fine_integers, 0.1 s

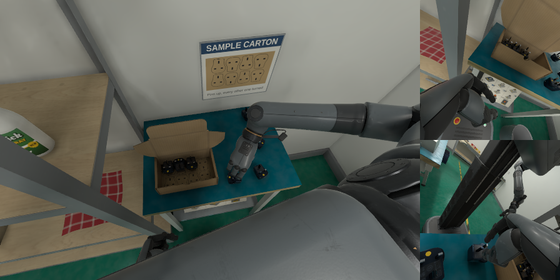R 320 -211 879, -3 16 -99, -64 76 14, 5, tips 17 31 124, 25 61 125, 6 44 75, -13 40 66. L 189 68 819, -6 -83 -55, -85 -24 47, 4, tips 17 -32 123, 25 -61 125, 6 -44 75, -13 -40 67. Base. Head -21 57. Camera 115 -25 1491, 51 -19 -84, -35 -94 0
31983,-21133,87945,-10593,29209,2437,467,1699,3137,12362,2477,6128,12540,560,4380,7461,-1310,4008,6626,18872,6752,81888,19016,-11056,5170,396,1653,-3207,12349,2477,-6108,12478,560,-4398,7512,-1309,-4018,6701,0,0,0,-3620,9987

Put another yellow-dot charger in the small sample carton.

31907,-21298,86586,-10596,29200,2408,470,1691,3143,12364,2511,6130,12547,560,4384,7417,-1314,4007,6636,18882,6767,81881,19014,-11052,5171,445,1702,-3144,12421,2460,-6128,12483,560,-4447,7485,-1311,-4019,6739,1,-2,2,-3597,9980
